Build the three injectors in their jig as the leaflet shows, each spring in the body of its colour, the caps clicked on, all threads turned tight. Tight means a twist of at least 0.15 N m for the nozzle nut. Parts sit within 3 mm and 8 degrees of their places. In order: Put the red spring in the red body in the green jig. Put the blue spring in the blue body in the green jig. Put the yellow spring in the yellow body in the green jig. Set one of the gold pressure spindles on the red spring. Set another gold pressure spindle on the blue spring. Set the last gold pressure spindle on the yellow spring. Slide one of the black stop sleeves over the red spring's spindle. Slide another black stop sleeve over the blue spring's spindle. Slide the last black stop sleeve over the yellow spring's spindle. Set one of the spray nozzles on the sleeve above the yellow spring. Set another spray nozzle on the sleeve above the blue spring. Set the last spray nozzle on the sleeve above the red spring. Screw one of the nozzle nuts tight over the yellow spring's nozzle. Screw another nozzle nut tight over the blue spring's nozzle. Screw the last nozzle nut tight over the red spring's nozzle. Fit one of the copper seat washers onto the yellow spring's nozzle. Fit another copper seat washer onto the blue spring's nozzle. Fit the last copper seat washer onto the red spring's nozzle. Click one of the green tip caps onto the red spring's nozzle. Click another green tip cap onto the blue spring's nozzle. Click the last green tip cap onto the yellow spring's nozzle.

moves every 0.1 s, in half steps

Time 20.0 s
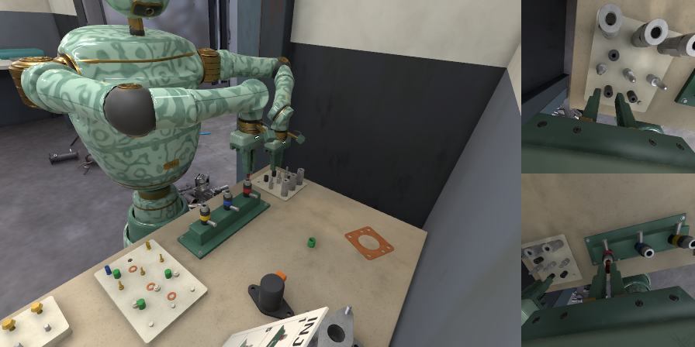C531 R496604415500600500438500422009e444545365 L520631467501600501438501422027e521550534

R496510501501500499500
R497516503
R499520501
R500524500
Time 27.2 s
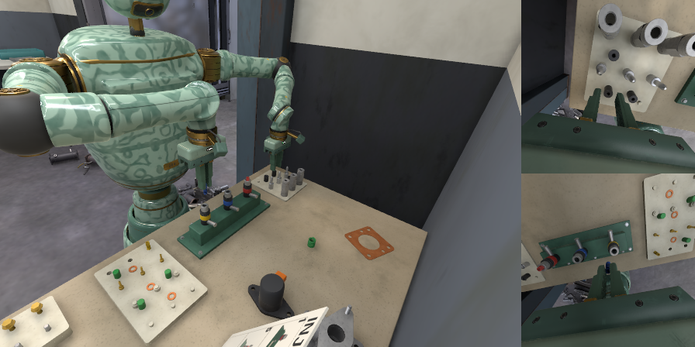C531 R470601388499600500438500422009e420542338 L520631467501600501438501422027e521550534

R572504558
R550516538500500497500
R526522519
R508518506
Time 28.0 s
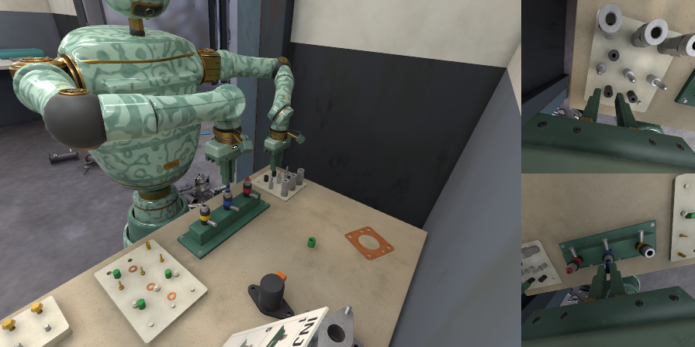C531 R483604399500600500438500422009e431544347 L520631467501600501438501422027e521550534

R499508501
R499516501
R499520501
R497524500
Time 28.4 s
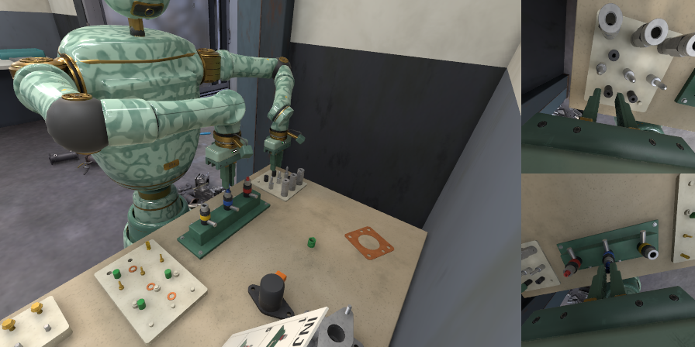C531 R483608399500600500438500422009e432546348 L520631467501600501438501422027e521550534

R497522500
R500518500
R500512500
R500508500
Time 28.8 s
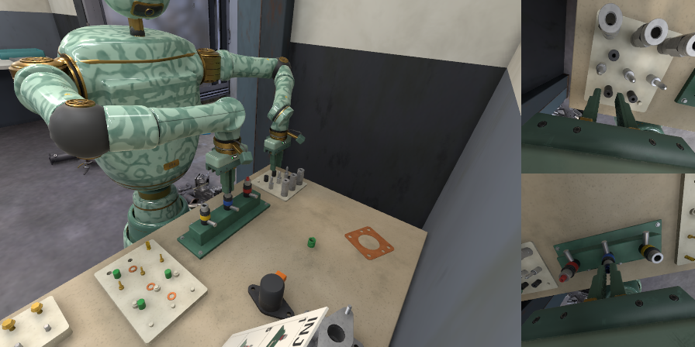C531 R483611399500600500438500422009e432548348 L520631467501600501438501422027e521550534

hold
hold
R499498501500500500510
hold
hold
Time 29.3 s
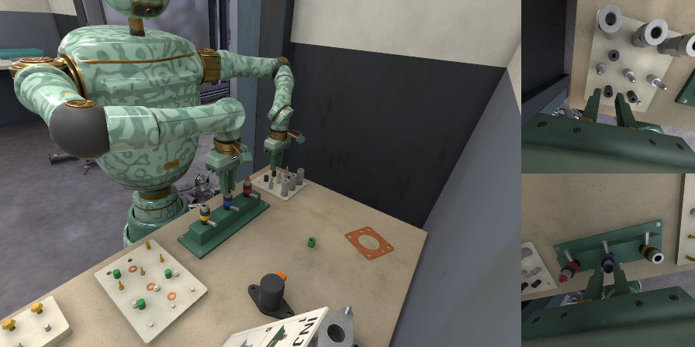C531 R483611399500600500438500422019e432548348 L520631467501600501438501422027e521550534

hold
R499496499
R499478499
R496460498
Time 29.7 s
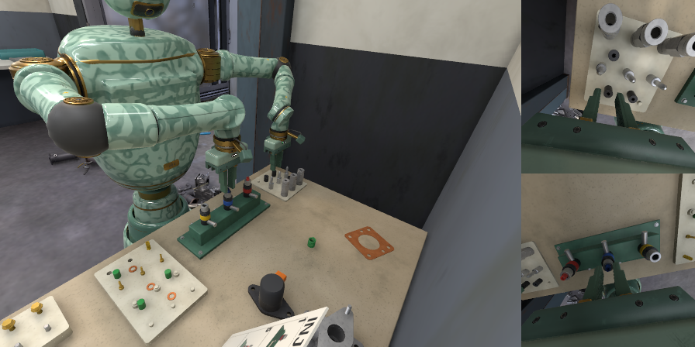C531 R483608399501600500438501422019e431547348 L520631467501600501438501422027e521550534

R478460488e481482483
R455474471e461492465
R432496454
R418512446
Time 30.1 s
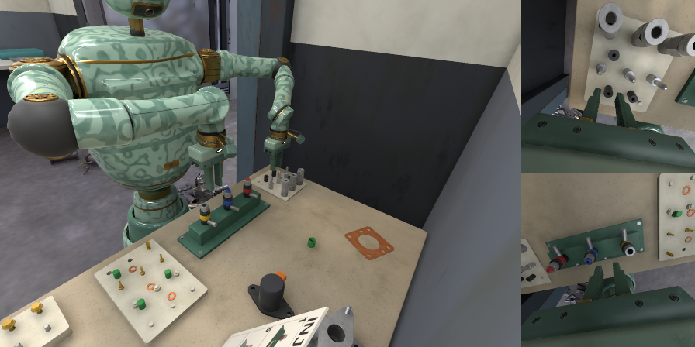C531 R473605392501600500438501422019e424545341 L520631467501600501438501422027e521550534

R414522444
R414528444
R414534444
R417538444
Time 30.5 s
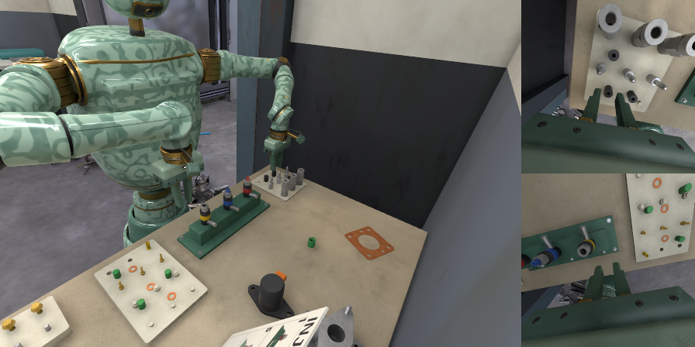C531 R455611380501600500438501422019e405547330 L520631467501600501438501422027e521550534

R418544446
R422548450
R429556454
R439560459
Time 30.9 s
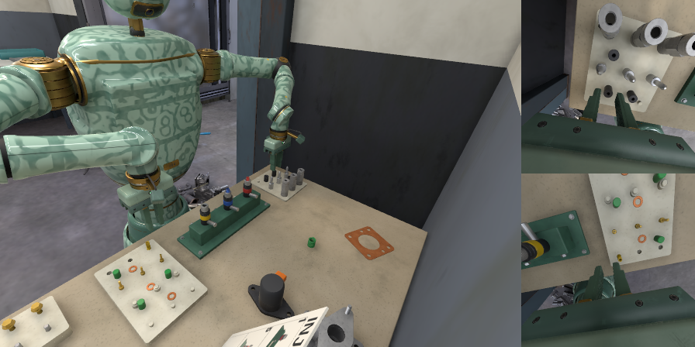C531 R439622369501600500438501422019e385551326 L520631467501600501438501422027e521550534

R460552475
R480536488
R493518496
hold
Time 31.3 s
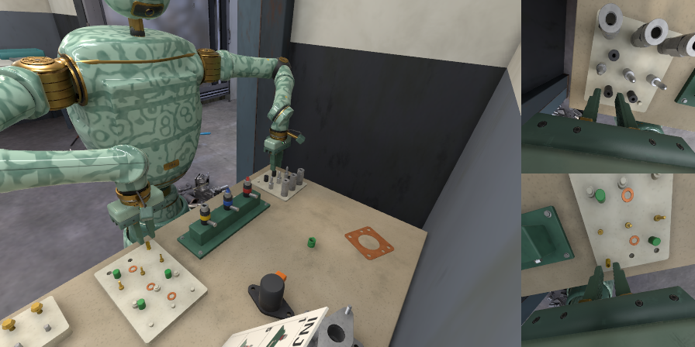C531 R435629366501600500438500422019e378554325 L520631467501600501438501422027e521550534

hold
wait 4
R501498501
hold
hold
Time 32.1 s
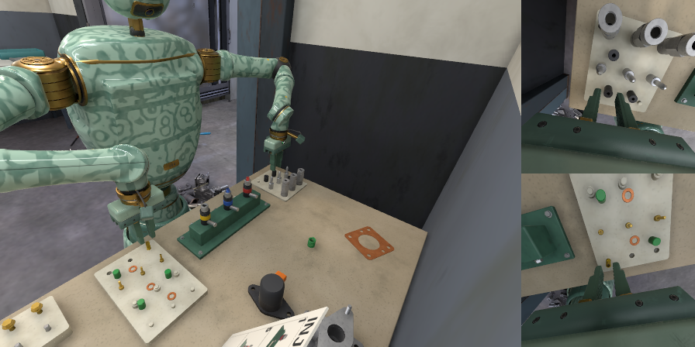C531 R436629366501600500438500422019e378554325 L520631467501600501438501422027e521550534

hold
R497508500
R497516500
R499520499
R500518500
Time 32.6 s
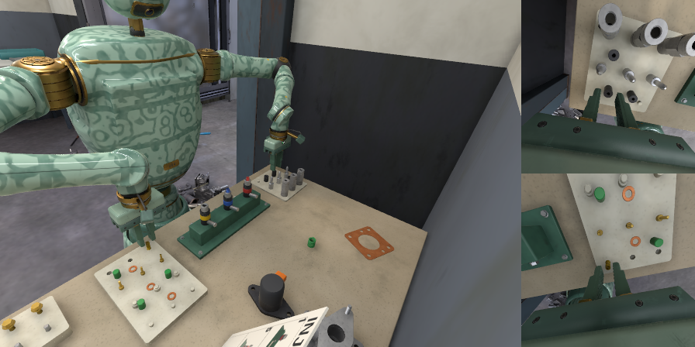C531 R435632366501600500438500422019e379555326 L520631467501600501438501422027e521550534

R499514501
R499508501
R500504500
hold
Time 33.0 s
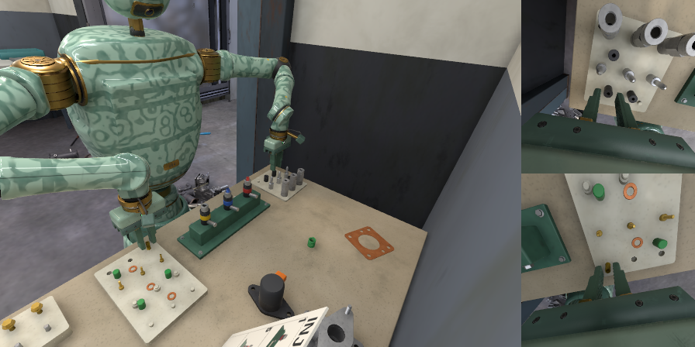C531 R435634366501600500438500422019e379557326 L520631467501600501438501422027e521550534

hold
R499498501500500500481
hold
hold
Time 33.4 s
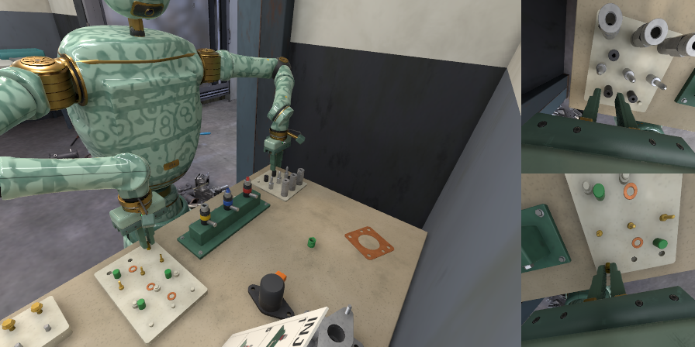C531 R435634366501600500438500422009e379557326 L520631467501600501438501422027e521550534

hold
R500496500
R500478500
R501458501
R515446507
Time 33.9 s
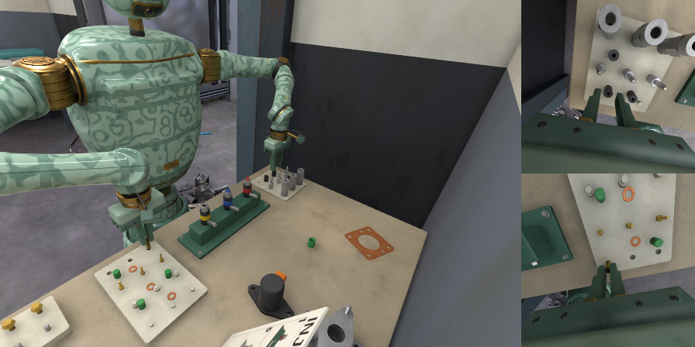C531 R436631366501600500438500422009e378554326 L520631467501600501438501422027e521550534

R532440516
R549436522
R560434526
R566436529
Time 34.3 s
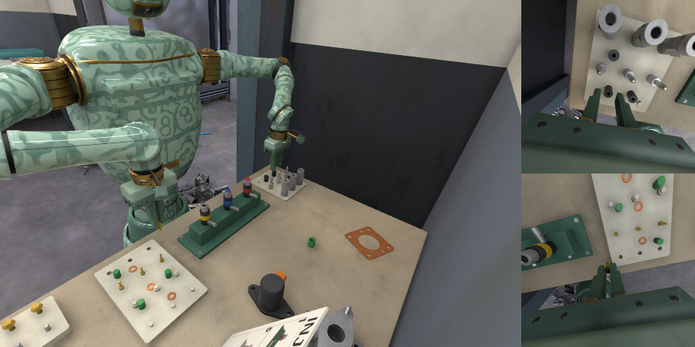C531 R445616371500600500438500422009e389548326 L520631467501600501438501422027e521550534

R569438531
R571442531
R574448534e574480526
R573462533
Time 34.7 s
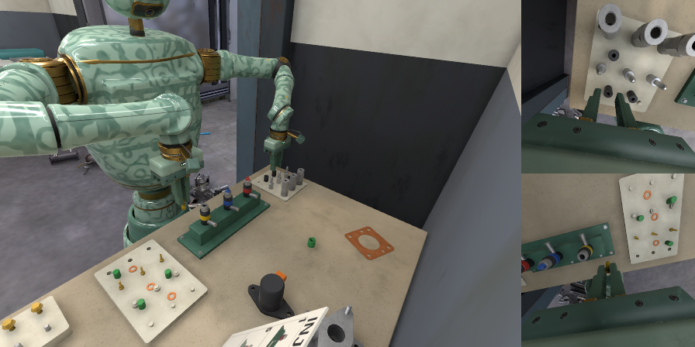C531 R460604378500600500438500422009e405543330 L520631467501600501438501422027e521550534

R564480530
R543502519
R521516510
R506514503
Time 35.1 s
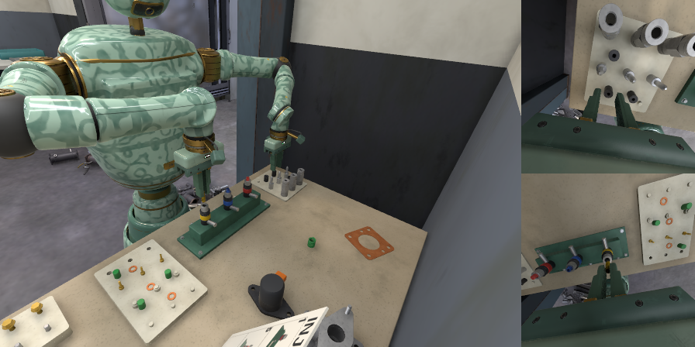C531 R470603382500600500438500422009e414542335 L520631467501600501438501422027e521550534

R500506500
hold
hold
hold
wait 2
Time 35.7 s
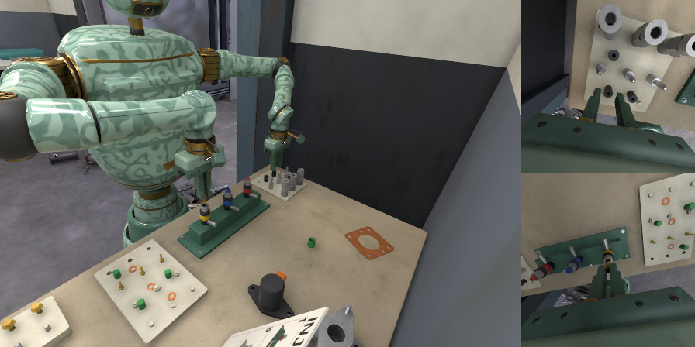C531 R470604382500600500438500422009e414543335 L520631467501600501438501422027e521550534

R499498499
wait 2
R499500501
hold
R499502501
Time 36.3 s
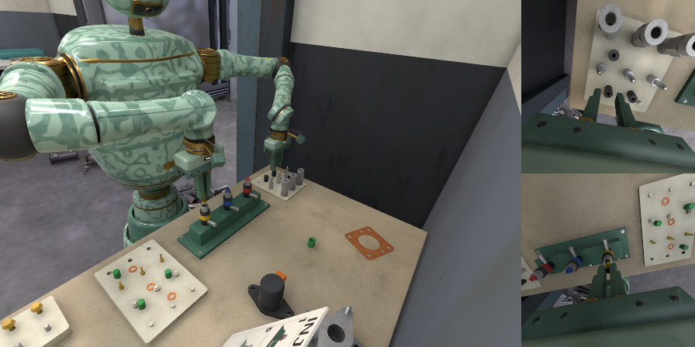C531 R470604382500600500438500422009e414543335 L520631467501600501438501422027e521550534

R499506501
R499512501
R499518501
R500522500
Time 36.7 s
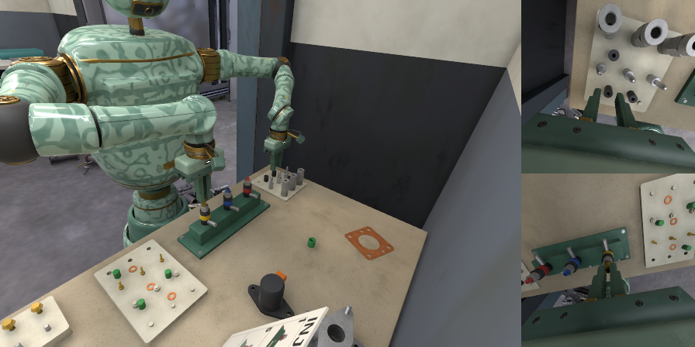C531 R470607382500600500438500422009e414544335 L520631467501600501438501422027e521550534

R500524500
R500520500
R499516501
R499510501
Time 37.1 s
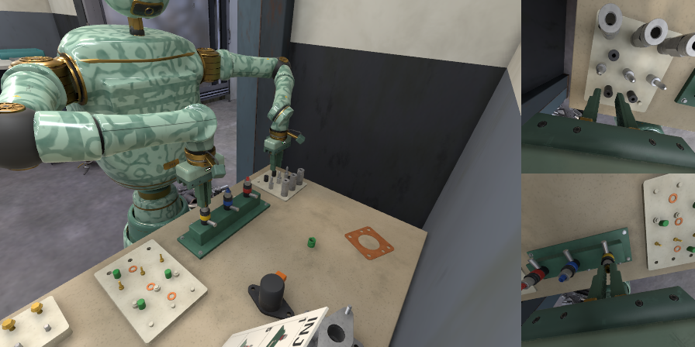C531 R470611382500600500438500422009e415547335 L520631467501600501438501422027e521550534

hold
hold
R499502499500500500510
hold
hold
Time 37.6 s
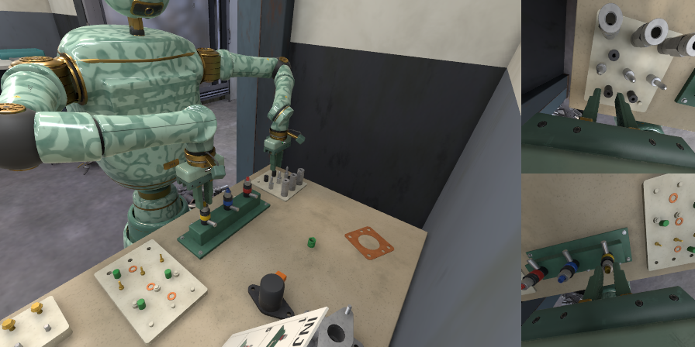C531 R470612382500600500438500422019e415547335 L520631467501600501438501422027e521550534

R499498501
R499486501
R500466500
R492458491
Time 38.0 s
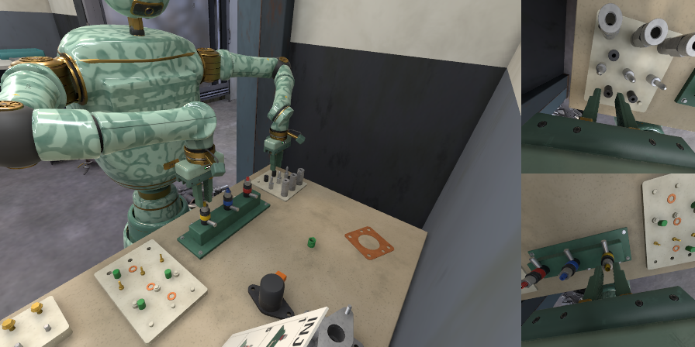C531 R470609382501600500438500422019e414545335 L520631467501600501438501422027e521550534

R477464475
R459488457500500500496
R443522441
R437550433
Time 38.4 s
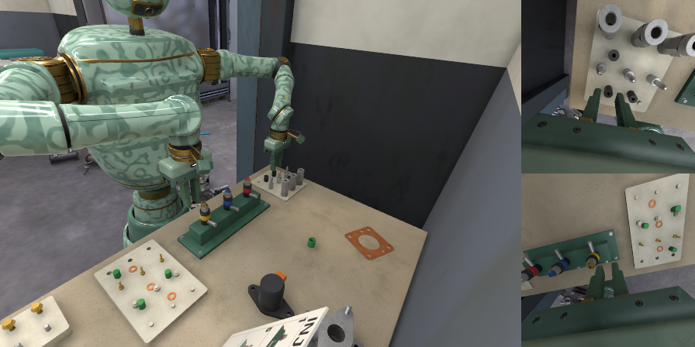C531 R462606374501600500438501422015e404543330 L520631467501600501438501422027e521550534

R435564435e416536475
R442570439
R449576446
R461568459
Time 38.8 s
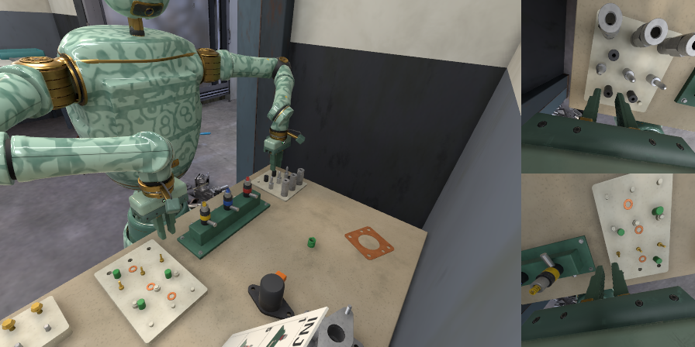C531 R450621360501600500438501422015e387551326 L520631467501600501438501422027e521550534

R475552477
R489530488
R497512497
hold
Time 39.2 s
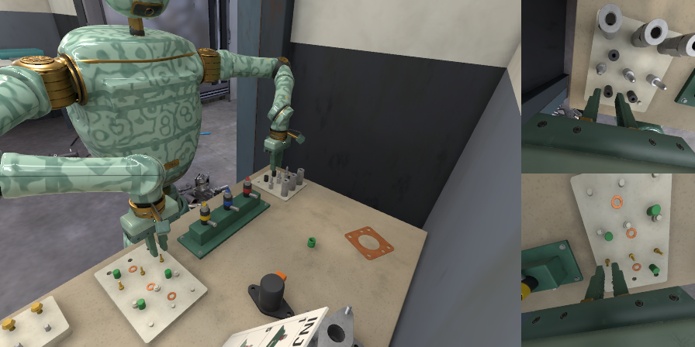C531 R447629357501600500438500422015e384554326 L520631467501600501438501422027e521550534

hold
hold
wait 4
R501508501
R501516501
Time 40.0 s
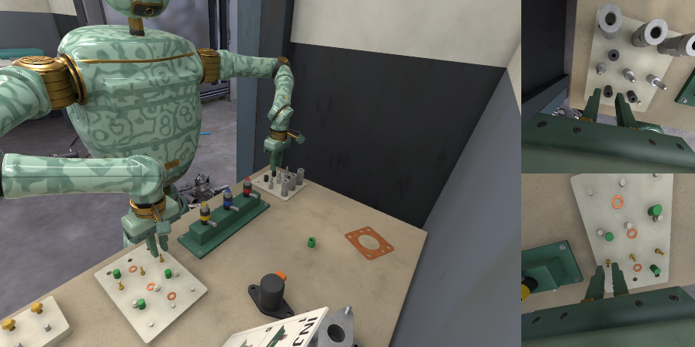C531 R447630357501600500438500422015e384554326 L520631467501600501438501422027e521550534

R500520500
R500520500
R500516500
R499510501
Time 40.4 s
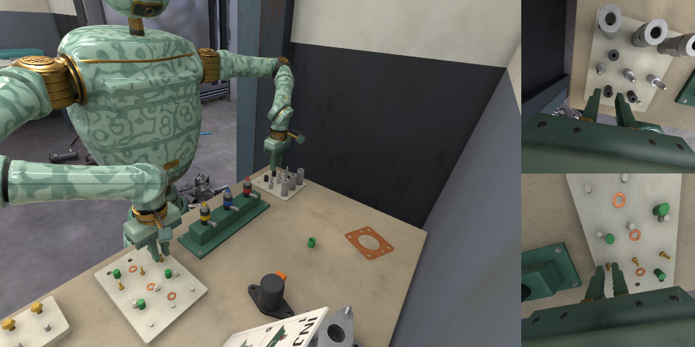C531 R447634357500600500438500422015e385556326 L520631467501600501438501422027e521550534

R499506501
hold
hold
R500498500500500500485
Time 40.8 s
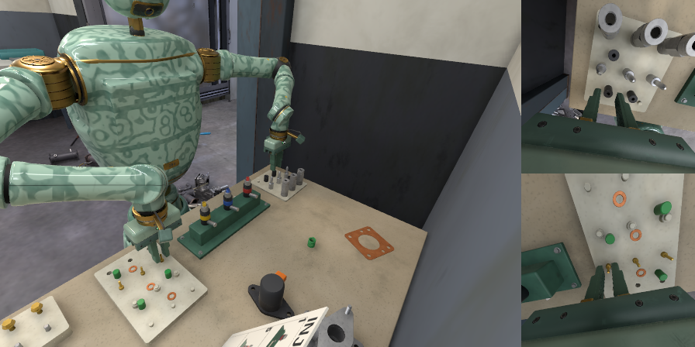C531 R447634357501600500438500422015e385557326 L520631467501600501438501422027e521550534

hold
hold
hold
R499496501
R499478501
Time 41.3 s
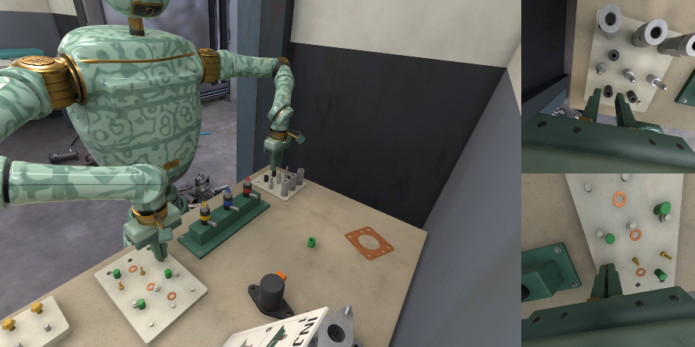C531 R447634357500600500438500422003e385557326 L520631467501600501438501422027e521550534

R500456500
R506430506
R512414516
R526408530
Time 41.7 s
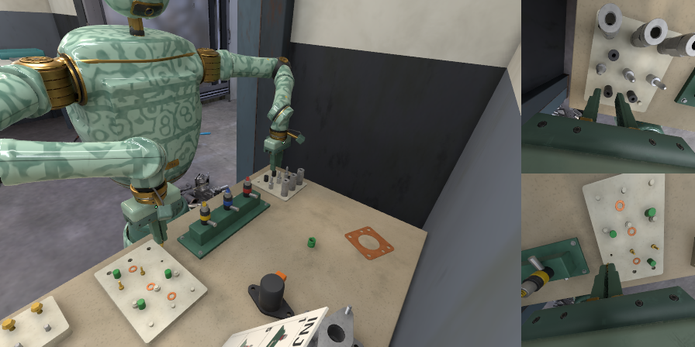C531 R449618359501600500438500422003e385550326 L520631467501600501438501422027e521550534

R538414546
R549424558
R558434567
R562446574
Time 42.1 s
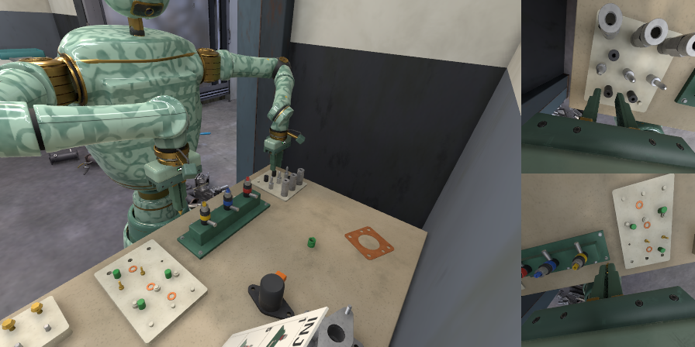C531 R460603372500600500438500422003e399542328 L520631467501600501438501422027e521550534

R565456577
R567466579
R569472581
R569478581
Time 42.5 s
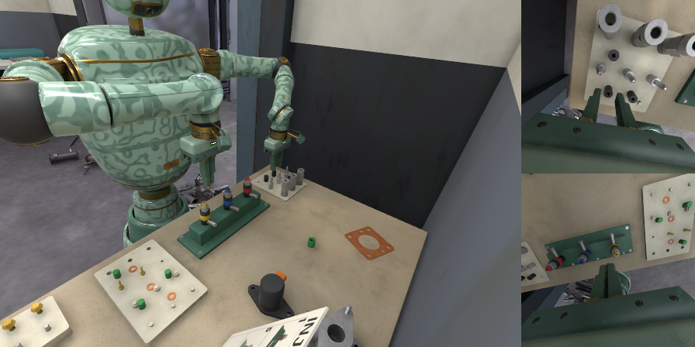C531 R474596389500600500438500422003e419538338 L520631467501600501438501422027e521550534

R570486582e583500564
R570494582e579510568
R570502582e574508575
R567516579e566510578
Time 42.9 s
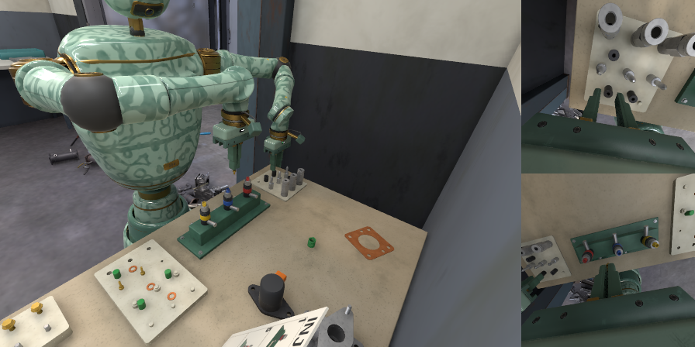C531 R489595407499600500438499422003e436538353 L520631467501600501438501422027e521550534

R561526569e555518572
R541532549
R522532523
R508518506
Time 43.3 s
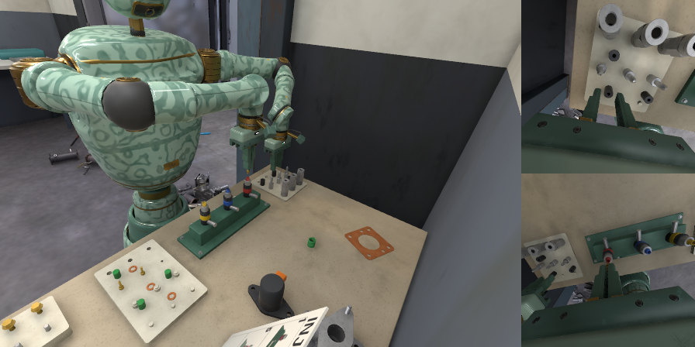C531 R496602416500600500438500422003e444542364 L520631467501600501438501422027e521550534

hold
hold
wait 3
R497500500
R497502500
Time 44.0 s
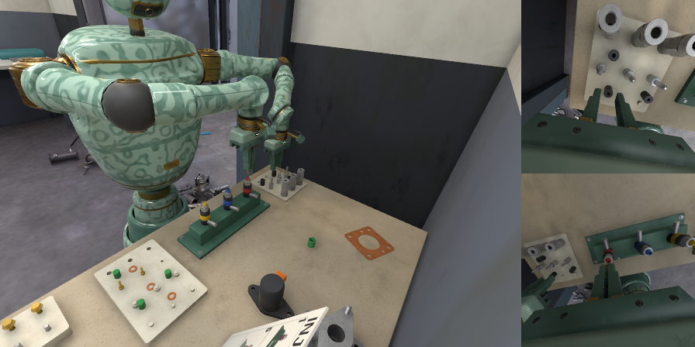C531 R496602416500600500438500422003e444543364 L520631467501600501438501422027e521550534

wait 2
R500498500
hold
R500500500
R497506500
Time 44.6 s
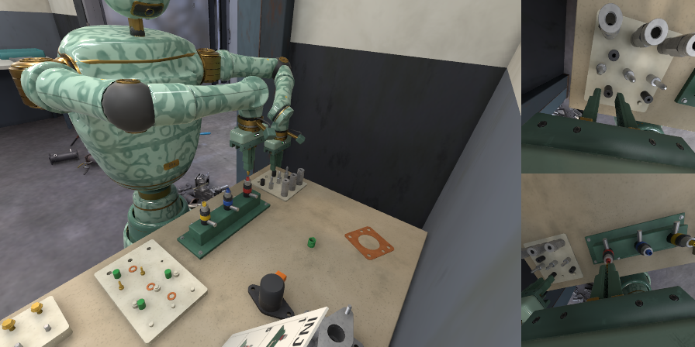C531 R496602416500600500438500422003e444543364 L520631467501600501438501422027e521550534

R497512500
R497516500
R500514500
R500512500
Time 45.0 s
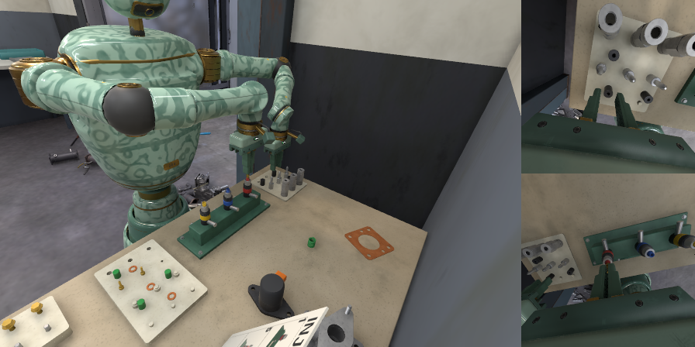C531 R496605416500600500438500422003e444545364 L520631467501600501438501422027e521550534

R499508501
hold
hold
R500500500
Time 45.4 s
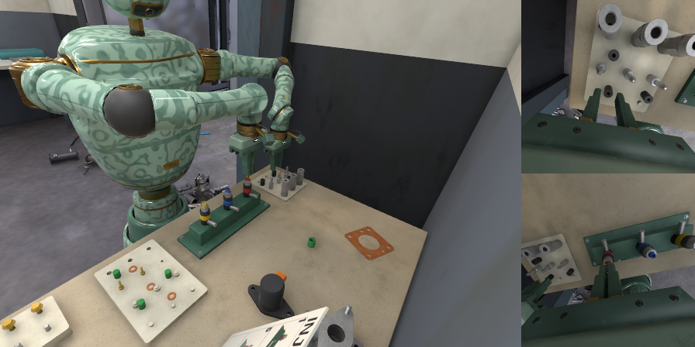C531 R496606416500600500438500422003e444545364 L520631467501600501438501422027e521550534

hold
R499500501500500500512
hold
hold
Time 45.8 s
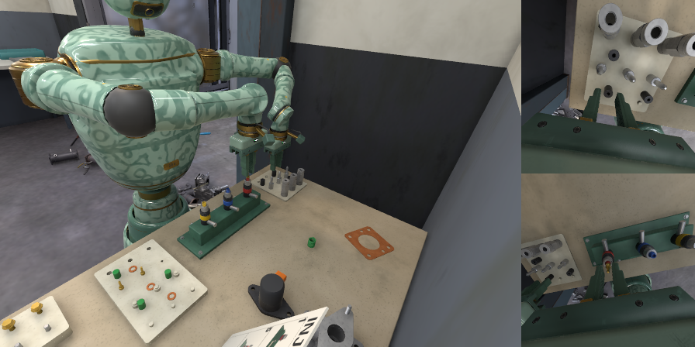C531 R496606416500600500438500422015e444545364 L520631467501600501438501422027e521550534

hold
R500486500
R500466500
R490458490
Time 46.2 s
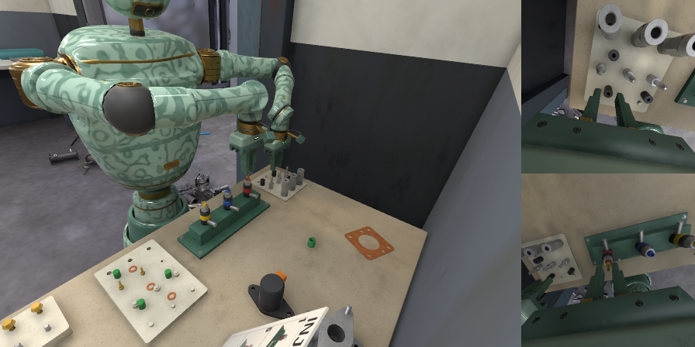C531 R496603416500600500438500422015e444543364 L520631467501600501438501422027e521550534

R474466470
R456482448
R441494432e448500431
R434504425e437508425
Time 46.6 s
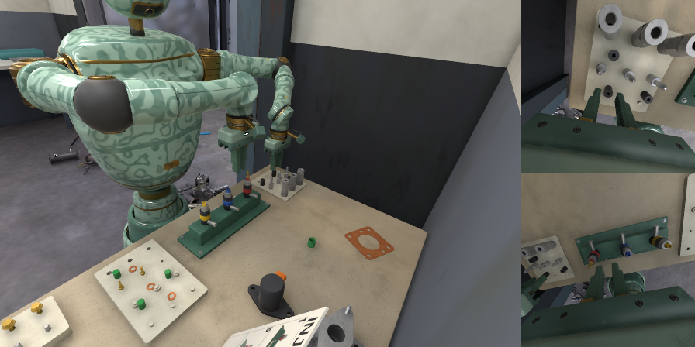C531 R490599408501600500438501422015e437540354 L520631467501600501438501422027e521550534

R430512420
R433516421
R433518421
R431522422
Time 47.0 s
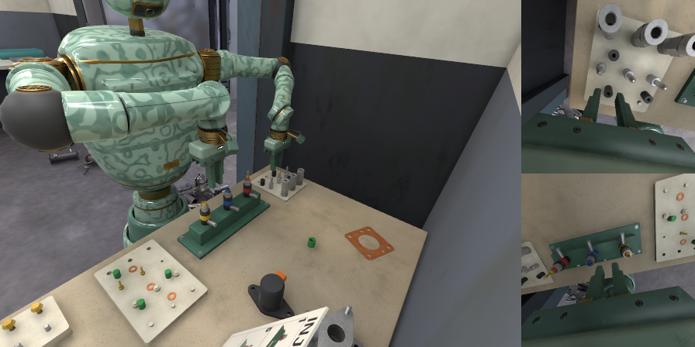C531 R474602389501600500438501422015e421542339 L520631467501600501438501422027e521550534

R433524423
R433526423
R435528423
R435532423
